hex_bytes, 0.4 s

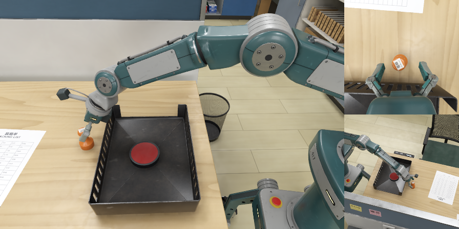R -247 502 472, -53 84 -7, -11 1 99, 70. Base. Camera 563, 2 67 74, 100 -3 0

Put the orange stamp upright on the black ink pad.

7FD7FC8B37FB8037DB000800800800
